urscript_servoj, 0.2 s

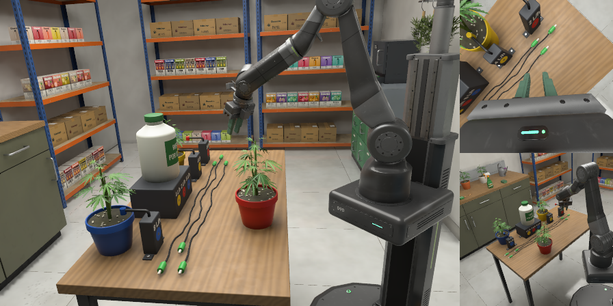R joints 56 29 93 -16 37 40, 276 -502 175, 7 -40 -91, -99 -10 -3, 25. Torso joints 442. Base. Camera 985 547 513, -52 -79 -32, -82 56 -5
servoj([0.9801, 0.5133, 1.6266, -0.2841, 0.6380, 0.6982])
rq_move(197)
set_torso([0.442])
set_base([0.000, 0.000, 0.0000])

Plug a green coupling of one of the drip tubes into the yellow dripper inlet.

servoj([0.9877, 0.6298, 1.5734, -0.4068, 0.6621, 1.0338])
